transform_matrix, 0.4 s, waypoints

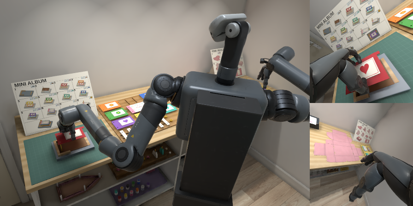R 537 -282 338, 0 0 -100, 100 0 0, 96, tips 17 -13 122, 29 106 123, 6 107 125, -18 107 121. L 68 679 86, 2 -3 -100, -61 -79 1, 31, tips 17 -14 110, 27 -78 110, 6 -45 63, -14 -42 57. Base. Camera -700 115 847, 84 15 -52, 21 -97 7
right matrix: 0.000 1.000 0.000 0.537 1.000 0.000 0.001 -0.282 0.001 0.000 -1.000 0.338; gripper: 0.096; thumb: 0.017 -0.013 0.122; index: 0.029 0.106 0.123; middle: 0.006 0.107 0.125; ring: -0.018 0.107 0.121
left matrix: 0.794 -0.608 0.024 0.068 -0.607 -0.794 -0.031 0.679 0.038 0.010 -0.999 0.086; gripper: 0.031; thumb: 0.017 -0.014 0.110; index: 0.027 -0.078 0.110; middle: 0.006 -0.045 0.063; ring: -0.014 -0.042 0.057
base: 0.000 0.000 0.000

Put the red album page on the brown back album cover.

right matrix: 0.000 1.000 -0.001 0.538 1.000 0.000 0.002 -0.282 0.002 -0.001 -1.000 0.338
left matrix: 0.793 -0.608 0.023 0.067 -0.608 -0.794 -0.033 0.678 0.038 0.012 -0.999 0.081; gripper: 0.015; thumb: 0.018 -0.021 0.108; index: 0.027 -0.072 0.109; ring: -0.013 -0.043 0.057
